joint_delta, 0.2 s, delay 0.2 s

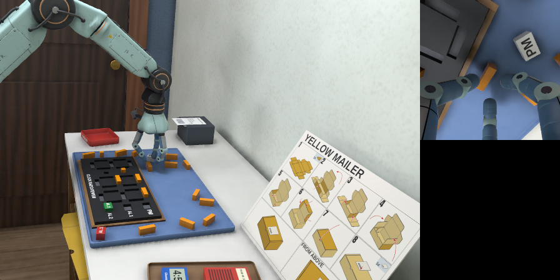R joints -19 28 92 -4 51 12, 486 170 904, 0 0 -100, 99 17 0, 30, tips 0 -23 147, 20 12 147, -20 11 147. Torso joints 227. Base. Camera 417 -1121 1463, 18 92 -35, 98 -15 10

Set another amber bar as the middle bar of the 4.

R502506512503478490499t500500500i500500499m500500500 B500500500
